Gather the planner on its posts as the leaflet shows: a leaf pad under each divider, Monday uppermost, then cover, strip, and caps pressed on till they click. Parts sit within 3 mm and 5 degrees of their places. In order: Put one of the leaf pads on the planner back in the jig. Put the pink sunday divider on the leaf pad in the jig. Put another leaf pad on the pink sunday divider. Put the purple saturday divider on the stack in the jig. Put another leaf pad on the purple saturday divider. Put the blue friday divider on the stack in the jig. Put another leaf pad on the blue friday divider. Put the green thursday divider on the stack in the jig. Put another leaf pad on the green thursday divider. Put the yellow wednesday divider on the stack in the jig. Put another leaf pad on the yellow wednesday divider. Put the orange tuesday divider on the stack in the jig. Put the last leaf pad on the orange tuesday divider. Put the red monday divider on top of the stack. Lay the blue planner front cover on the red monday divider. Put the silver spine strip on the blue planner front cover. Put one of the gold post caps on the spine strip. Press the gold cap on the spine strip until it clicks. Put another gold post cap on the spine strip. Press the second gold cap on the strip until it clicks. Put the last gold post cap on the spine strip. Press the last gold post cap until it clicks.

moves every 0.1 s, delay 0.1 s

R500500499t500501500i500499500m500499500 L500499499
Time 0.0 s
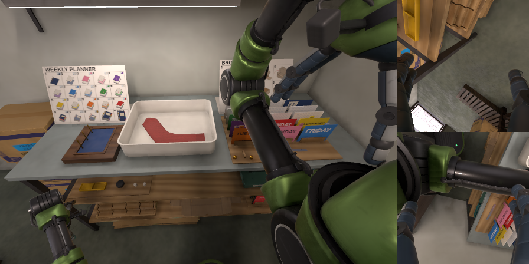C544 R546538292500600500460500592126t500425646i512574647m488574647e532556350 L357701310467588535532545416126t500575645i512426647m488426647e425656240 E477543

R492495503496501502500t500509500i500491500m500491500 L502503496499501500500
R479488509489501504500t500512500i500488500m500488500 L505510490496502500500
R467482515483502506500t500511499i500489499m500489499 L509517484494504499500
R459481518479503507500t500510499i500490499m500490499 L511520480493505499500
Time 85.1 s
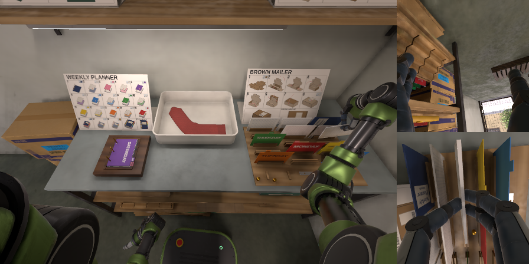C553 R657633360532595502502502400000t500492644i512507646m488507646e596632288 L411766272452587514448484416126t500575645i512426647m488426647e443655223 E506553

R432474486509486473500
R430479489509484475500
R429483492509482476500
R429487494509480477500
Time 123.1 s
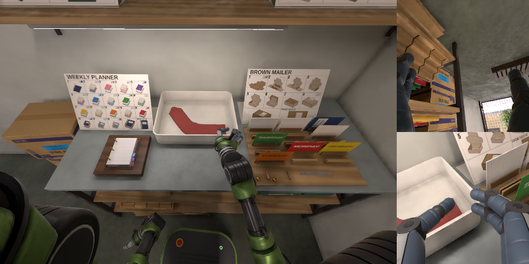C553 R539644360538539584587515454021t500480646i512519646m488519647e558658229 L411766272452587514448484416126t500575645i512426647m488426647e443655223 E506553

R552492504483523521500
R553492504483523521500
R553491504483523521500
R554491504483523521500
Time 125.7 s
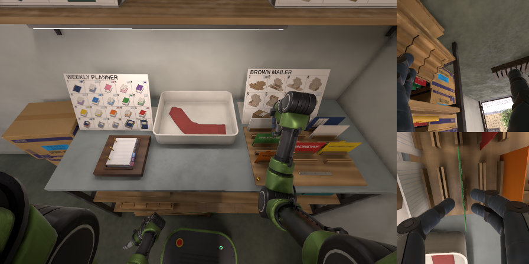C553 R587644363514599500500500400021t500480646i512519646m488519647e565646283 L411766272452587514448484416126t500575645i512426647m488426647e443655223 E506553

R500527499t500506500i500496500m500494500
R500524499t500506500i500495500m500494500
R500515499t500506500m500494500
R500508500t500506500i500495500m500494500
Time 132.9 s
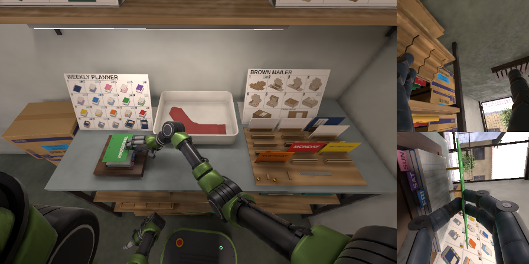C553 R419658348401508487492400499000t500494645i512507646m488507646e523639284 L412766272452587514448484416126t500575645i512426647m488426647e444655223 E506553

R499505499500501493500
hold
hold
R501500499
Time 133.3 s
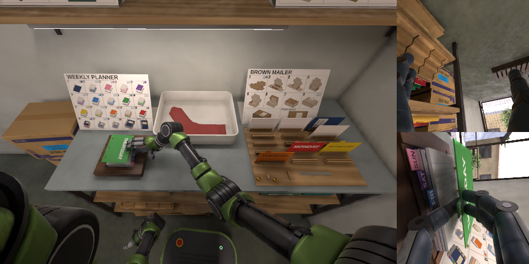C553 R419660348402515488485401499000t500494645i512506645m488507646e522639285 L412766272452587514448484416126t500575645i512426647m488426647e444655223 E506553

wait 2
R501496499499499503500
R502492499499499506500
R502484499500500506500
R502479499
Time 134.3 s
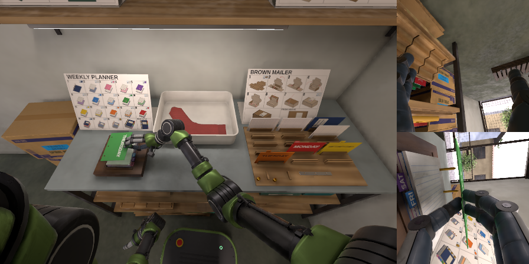C553 R419653348401509488491400500000t500494645i512506646m488507646e522639284 L412766272452587514448484416126t500575645i512426647m488426647e444655223 E506553

hold
R501498499
hold
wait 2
R501502499500500497500
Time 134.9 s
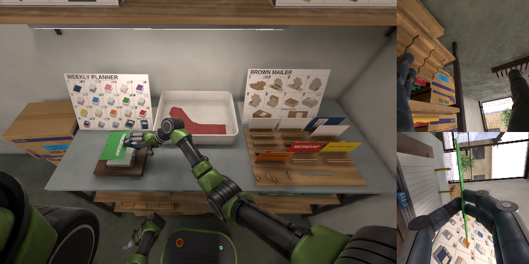C553 R419651348401508488492400500000t500494645i512506646m488507646e522639285 L412766272452587514448484416126t500575645i512426647m488426647e444655223 E506553

R501505499500501493500
R501507499500501491500
R501507499500501491500
R501507499
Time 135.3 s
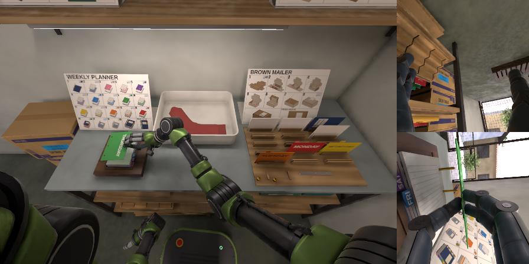C553 R419653348402514489486401500000t500494645i512506646m488507646e522638285 L412766272452587514448484416126t500575645i512426647m488426647e444655223 E506553

R501509499
R501512498500500499500
R501514498500500499500
R500514499500500496500
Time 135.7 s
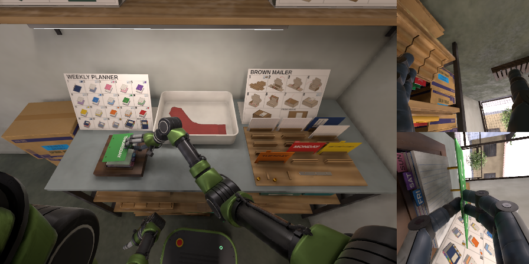C553 R419656348402519489481402500000t500494645i512506646m488507646e521638285 L412766272452587514448484416126t500575645i512426647m488426647e444655223 E506553

R500513499500500494500i500483491
hold
R500504499
hold
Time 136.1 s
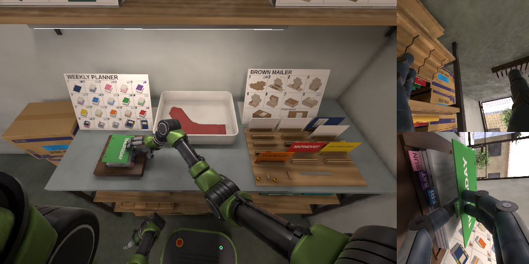C553 R419661348403523489476403500000t500493646i512506645m488507646e520638285 L412766272452587514448484416126t500575645i512426647m488426647e444655223 E506553

R501500499500500499500
Rt500522487i500484492
hold
R501497499500500500500
R501492499500500503500
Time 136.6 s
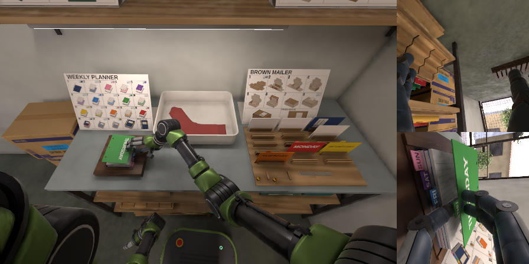C553 R419661348404524489476403500000t500493646i512506645m488507646e520638285 L412766272452587514448484416126t500575645i512426647m488426647e444655223 E506553

R501485499500500504500
R501479499
R501477499500500502500
R501479499
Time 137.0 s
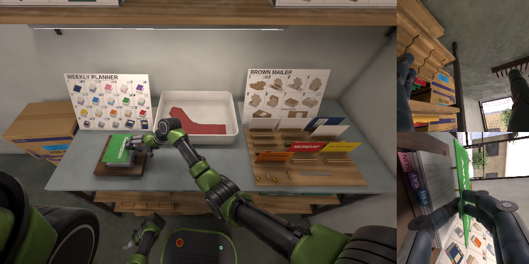C553 R419656348403521489479402500000t500494645i512506645m488507646e521638285 L412766272452587514448484416126t500575645i512426647m488426647e444655223 E506553

R501484499500500501500
hold
hold
hold
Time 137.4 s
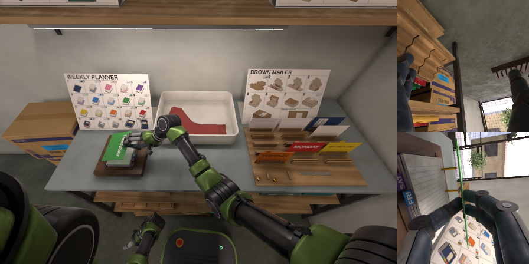C553 R419652348403520489480402500000t500494645i512506646m488507646e521638285 L412766272452587514448484416126t500575645i512426647m488426647e444655223 E506553

hold
R501503503500499502500
R501507505499498503500
R501510505499498503500
R501510502
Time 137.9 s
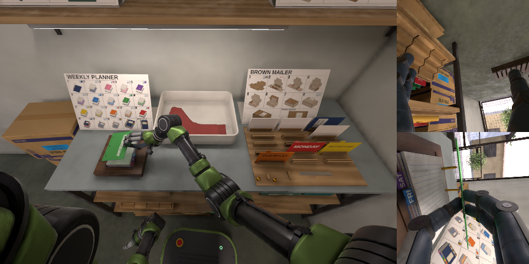C553 R419652349402518488481402500000t500494645i512506646m488507646e521637286 L412766272452587514448484416126t500575645i512426647m488426647e444655223 E506553

R501512500
R501514498
R500515498500500497500
R500513499500500494500
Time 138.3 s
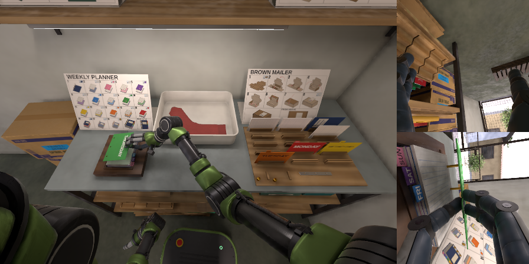C553 R419656350402517487483401501000t500494645i512507646m488507646e521637287 L412766272452587514448484416126t500575645i512426647m488426647e444655223 E506553

R500508499
R501504499
hold
hold
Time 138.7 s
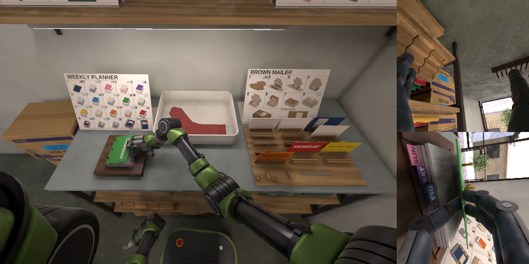C553 R419660349403522487478402501000t500494645i512507646m488507646e520636287 L412766272452587514448484416126t500575645i512426647m488426647e444655223 E506553

R503497499t500516492i500487494m500486494
R505495499t500506497i500495498m500495498
R513493499t500499500i500501500m500501500
R523492499499501500500t500498500i500502500m500502500
R537489499494507504500t500497500i500503500m500503500
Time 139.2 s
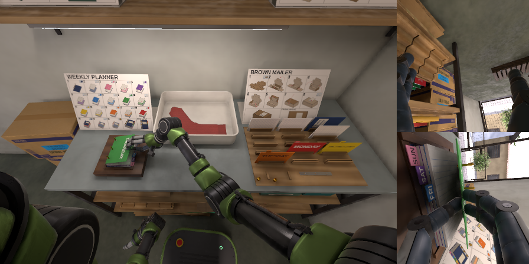C553 R420659349403522487478403501000t500493645i512508646m488508647e521637287 L412766272452587514448484416126t500575645i512426647m488426647e444655223 E506553

R548486500488514509500t500497499i500504499m500504499
R558486501483519514500t500490500i500509500m500509500
R564487502481522516500
R568490502480523516500
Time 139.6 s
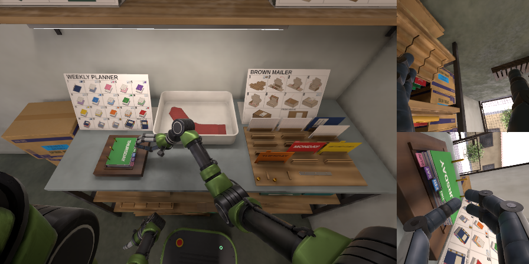C553 R434655350401514498486402514008t500488645i512513646m488513646e530644280 L412766272452587514448484416126t500575645i512426647m488426647e444655223 E506553

R570491503480524516500t500497500
R571492503480524517500
R570493504480524517500
R570494504480524517500
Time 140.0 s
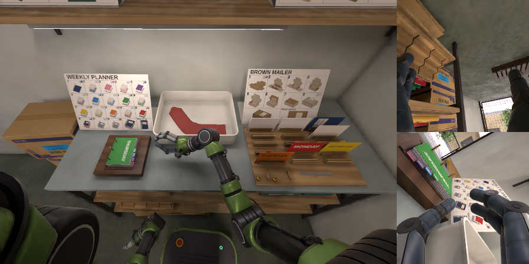C553 R457652352403499524510407536020t500481645i512518646m488518647e544653266 L411766272452587514448484416126t500575645i512426647m488426647e444655223 E506553

R569494504480524517500
R568494504480524516500
R568494504480524516500
R568493504480524516500
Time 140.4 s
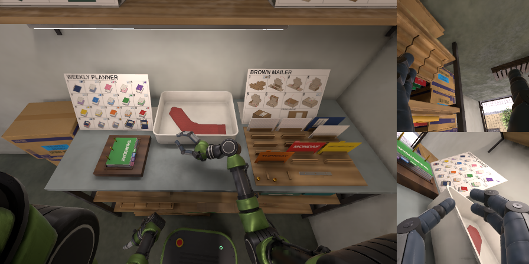C553 R481650354415490551539422550020t500481645i512518646m488518647e552658252 L411766272452587514448484416126t500575645i512426647m488426647e443655223 E506553

R568493505480524516500
R567493505481524516500
R567493506481524516500
R567493505480524516500
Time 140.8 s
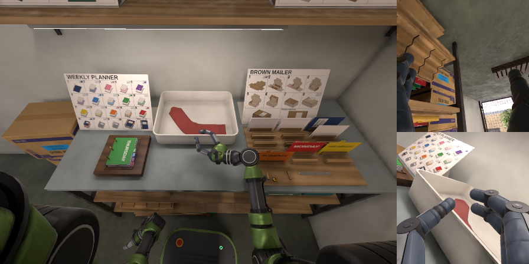C553 R504648357434491575565444551020t500481645i512518646m488518647e555659239 L411766272452587514448484416126t500575645i512426647m488426647e443655223 E506553

R568493506480525516500
R568493506480525516500
R568493507481525516500
R568493507481524516500
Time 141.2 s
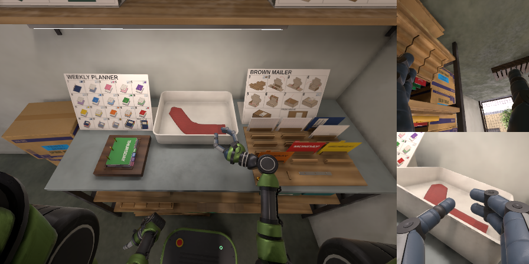C553 R527646359458501591586469540020t500481645i512518646m488518647e554658232 L411766272452587514448484416126t500575645i512426647m488426647e443655223 E506553

R568493507481525516500
R568493507481525516500
R567493507481525516500
R567494508481525516500
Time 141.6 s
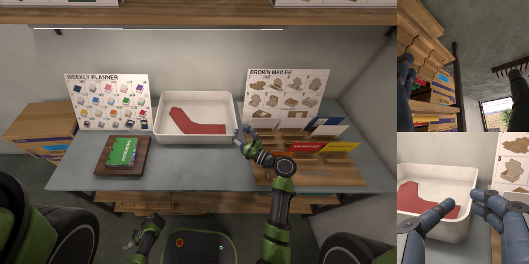C553 R551644362483517597598493518020t500481645i512518646m488518647e553658232 L411766272452587514448484416126t500575645i512426647m488426647e443655223 E506553

R567495508481525517500
R568495508481525517500
R568495508481525517500
R568495508481525516500
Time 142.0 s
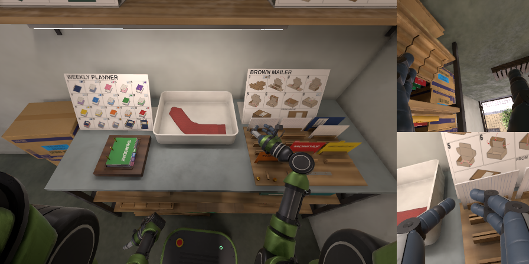C553 R574643365505537593598514489020t500481645i512518646m488518647e556659239 L411766272452587514448484416126t500575645i512426647m488426647e443655223 E506553

R568496508481525516500
R569496508481525517500
R570496508481525517500
R571496508481524517500
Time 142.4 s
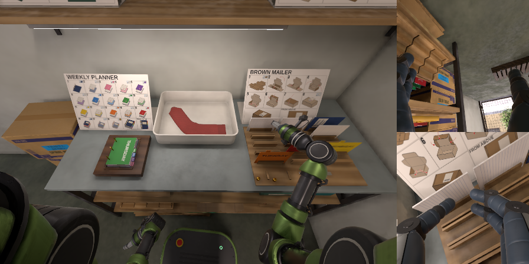C553 R597642367520559578587526458020t500481645i512518646m488518647e564657252 L411766272452587514448484416126t500575645i512426647m488426647e443655223 E506553

R571495508481524517500
R571495509481524517500
R571495509482524516500
R572495509482524516500
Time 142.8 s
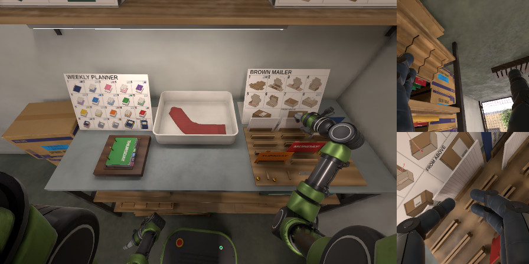C553 R622642370524579557565530431020t500481645i512518646m488518647e577651268 L411766272452587514448484416126t500575645i512426647m488426647e443655223 E506553

R571496508482524516500
R569497508481524517500
R567500508481524517500
R560503508481523516500
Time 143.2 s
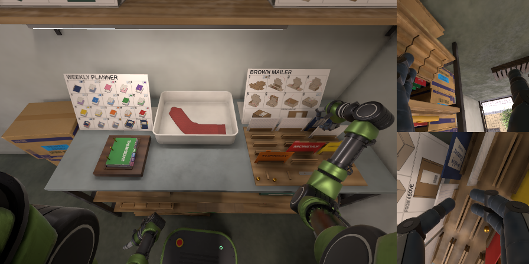C553 R646642372519593532538523410020t500481645i512518646m488518647e593638282 L411766272452587514448484416126t500575645i512426647m488426647e443655223 E506553

R551506507482522515500
R536509505484520513500
R523510503487517511500
R511508501492511506500
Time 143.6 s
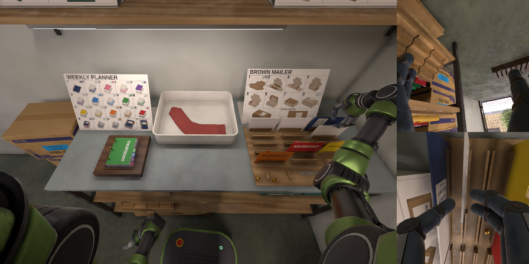C553 R664644375506600507510507401020t500481645i512518646m488518647e607619293 L411766272452587514448484416126t500575645i512426647m488426647e443655223 E506553

R503504500496506503500
hold
hold
hold
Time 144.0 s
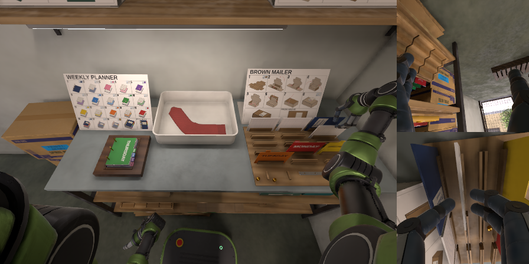C553 R667646375500600499500499400020t500481645i512518646m488518647e610613296 L411766272452587514448484416126t500575645i512426647m488426647e443655223 E506553

hold
hold
hold
R498498499
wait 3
R499507500t500504500i500497500m500496500
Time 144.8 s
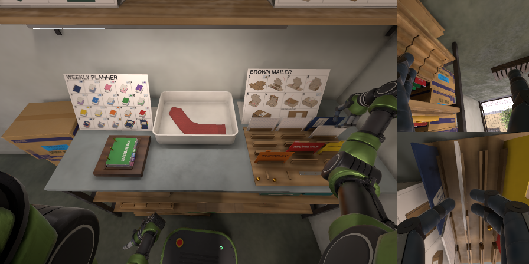C553 R666646375500600500500500400020t500481645i512518646m488518647e610613296 L411766272452587514448484416126t500575645i512426647m488426647e443655223 E506553

R499515500501500499500i500496500m500495500
R499520500t500504500i500496500m500495500
R499518500t500504500i500496500m500495500
R499511499t500504500i500496500m500495500
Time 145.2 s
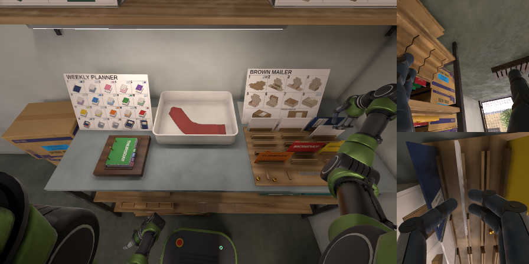C553 R666650375500600500500500400013t500484645i512515646m488514647e609615296 L411766272452587514448484416126t500575645i512426647m488426647e443655223 E506553

R499505499t500504500i500496500m500495500
R499501499t500504500i500496500m500495500
R499499499t500504500i500496500m500495500
R499490499t500500501i500496500m500499500
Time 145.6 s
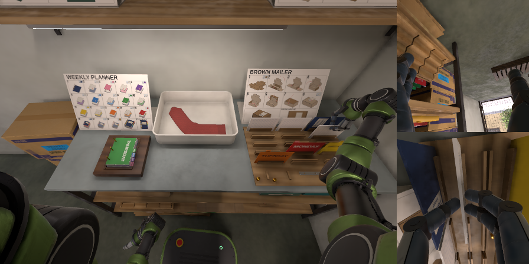C553 R666653375501600500500500400003t500489645i512510646m488509647e608616295 L411766272452587514448484416126t500575645i512426647m488426647e443655223 E506553

R499480499t500499500i500495500
R497468499498499496500t500505498i500498499m500495498
R493462498497498491500t500515493i500492496m500488495
R480463495496496482500t500523488i500486493m500483492
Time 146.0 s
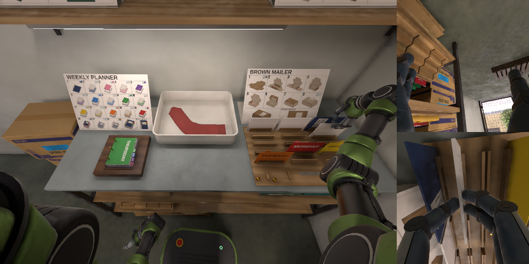C553 R666649375501600500500500400001t500489646i512507647m488508647e609615296 L411766272452587514448484416126t500575645i512426647m488426647e443655223 E506553

R465467492496493475500t500524486i500483491m500481490
R449474487498491471500t500522487
R438479484500489471500t500521488i500482491
R432485481502487472500
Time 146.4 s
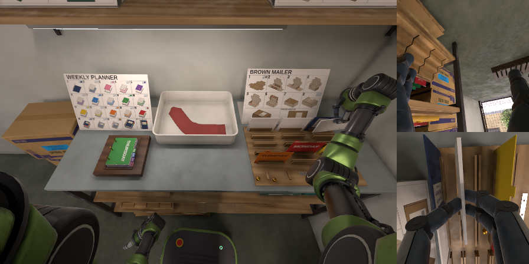C553 R658637373526597497506496400000t500492644i512507646m488507647e599624296 L411766272452587514448484416126t500575645i512426647m488426647e443655223 E506553

R430488481504485474500m500481490
R429491482505483476500
R428493484506481478500
R428494486506479479500
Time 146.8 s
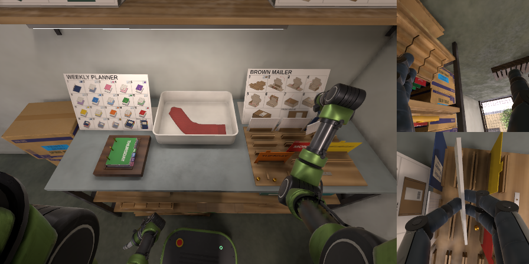C553 R636633368554584508521496402000t500492644i512507646m488507647e580641287 L411766272452587514448484416126t500575645i512426647m488426647e443655223 E506553

R428495487507477480500
R429496489507475481500
R430496489507474481500
R431497491507473482500
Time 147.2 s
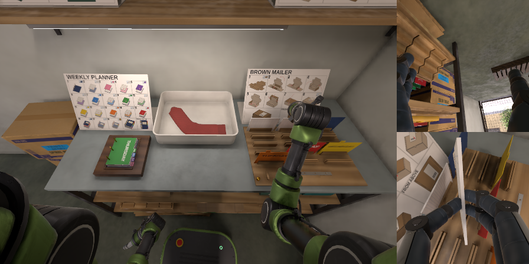C553 R613631364567568530544496410000t500492644i512507646m488507647e565652272 L411766272452587514448484416126t500575645i512426647m488426647e443655223 E506553

R431498491507473482500
R432499492507472482500
R432500492507472482500
R433501492508472483500
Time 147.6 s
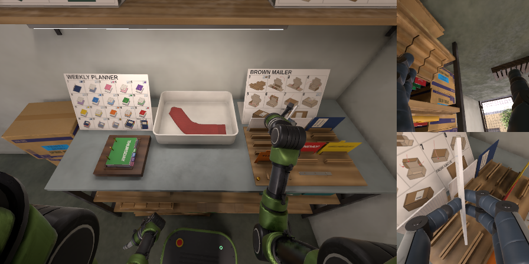C553 R589630362566550556568490428000t500492644i512507646m488507647e557657254 L411766272452587514448484416126t500575645i512426647m488426647e443655223 E506553

R433502492508472483500
R432503492508472483500
R432504492508472483500
R432506491509472483500
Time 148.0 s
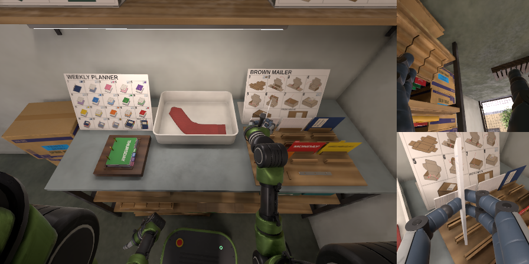C553 R566630361553531579585479451000t500492644i512507646m488507647e555659238 L411766272452587514448484416126t500575645i512426647m488426647e443655223 E506553

R433507491509472483500
R433508491509472483500
R433509491509472483500
R433510492510473484500
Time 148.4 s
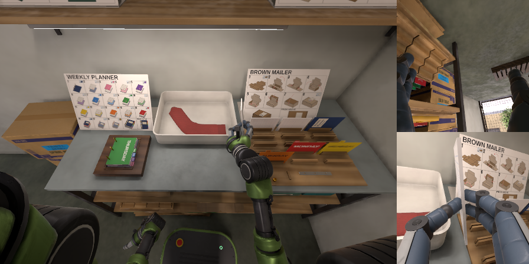C553 R543631358530514594590464477000t500492644i512507646m488507647e557658227 L411766272452587514448484416126t500575645i512426647m488426647e443655223 E506553

R433510492510473484500
R433510493510473484500
R434510494510472483500
R434510495511472484500t500520489i500481490m500480490
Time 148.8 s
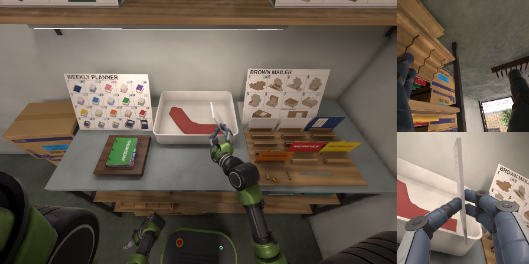C553 R520634356501500600586448499000t500492644i512507646m488507647e560658224 L411766272452587514448484416126t500575645i512426647m488426647e443655223 E506553

R433510496511472484500
R433510496511472484500
R433510497511472483500
R433510498512471483500
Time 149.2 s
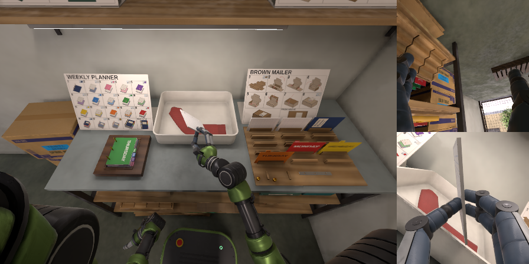C553 R497637354469490595572432516000t500492644i512507646m488506647e559658229 L411766272452587514448484416126t500575645i512426647m488426647e443655223 E506553

R433509499512471484500
R433508499512472484500
R433508498512472485500
R432508498512473485500
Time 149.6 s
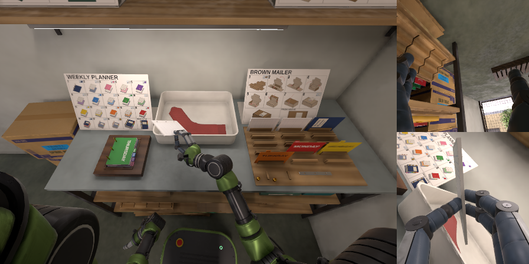C553 R474640353439487578550417525000t500492644i512507646m488506647e554659240 L411766272452587514448484416126t500575645i512426647m488426647e443655223 E506553

R432508497512473485500
R432507497512474485500
R433507496512474485500
R434508496513474486500
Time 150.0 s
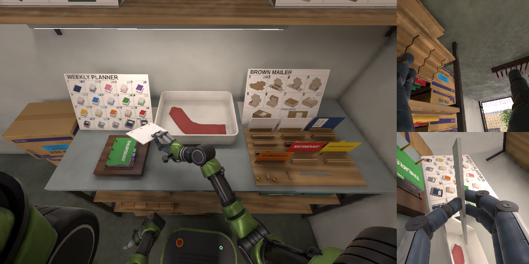C553 R450643352416490554527407524000t500492644i512507646m488506647e545656255 L411766272452587514448484416126t500575645i512426647m488426647e444655223 E506553

R437510496514473487500
R444511496514474489500
R455512497514475490500
R469512498513478493500
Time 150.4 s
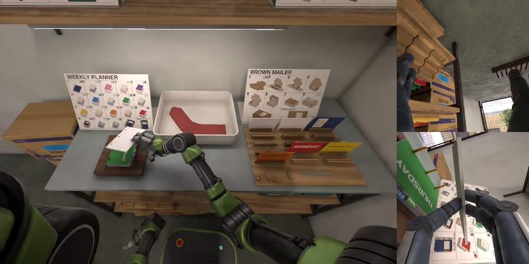C553 R428647350403498525506401514000t500492644i512507646m488506647e532650270 L412766272452587514448484416126t500575645i512426647m488426647e444655223 E506553

R481511499511482495500
R492508499507489498500
hold
hold
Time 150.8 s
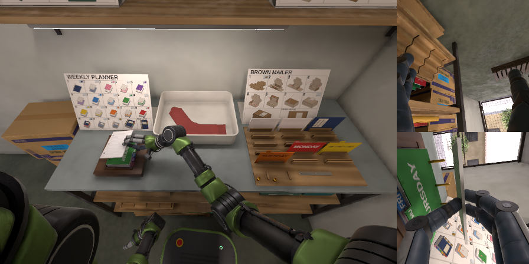C553 R419651349400502503498400501000t500492644i512507646m488506647e525644279 L412766272452587514448484416126t500575645i512426647m488426647e444655223 E506553

hold
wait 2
Rt500519490i500481489
R502500499
hold
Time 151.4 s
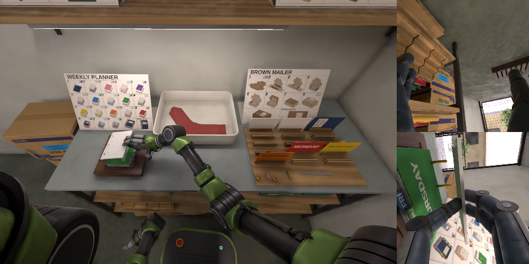C553 R419652349400502502498400500000t500492644i512507646m488506647e525643279 L412766272452587514448484416126t500575645i512426647m488426647e444655223 E506553

hold
hold
R501503499502499500500
R501507499503499500500
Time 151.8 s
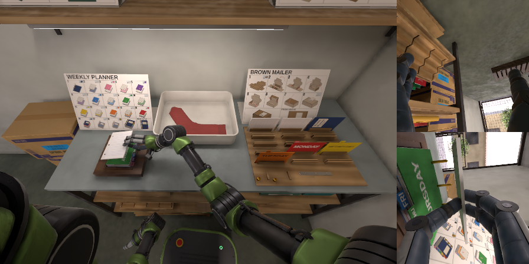C553 R419652349400502502498400500000t500492644i512507646m488506647e525644279 L412766272452587514448484416126t500575645i512426647m488426647e444655223 E506553

R501511500503499500500
R501511500502499499500
R501510500501500495500
R500507499500500491500
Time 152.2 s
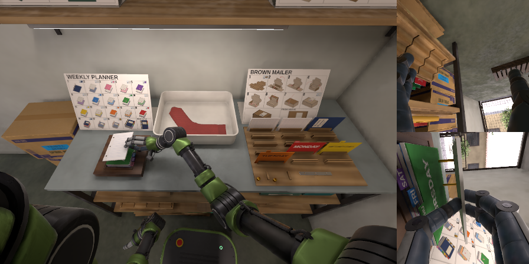C553 R419656349400503500497400497000t500492644i512507646m488506647e525644279 L412766272452587514448484416126t500575645i512426647m488426647e444655223 E506553

R500504498500500492500
R500501499500500495500
hold
hold
